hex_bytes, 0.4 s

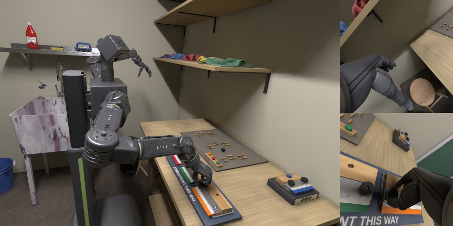R 162 503 618, 0 100 0, 99 0 -12, 15, tips 13 20 105, 12 57 106, 6 37 59, -9 35 52, -18 34 47. L -198 186 1510, 0 100 0, -92 0 -40, 81, tips 13 10 103, 18 -89 104, 3 -90 105, -11 -90 102, -24 -88 86. Base. Camera 559, 2 31 95, 100 -6 0

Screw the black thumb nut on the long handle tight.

800800800800800800E1973584A7FD8C27B37FD800800800800800800800800800800800800800800800000800800800800800800800800800800800800800800800800800800
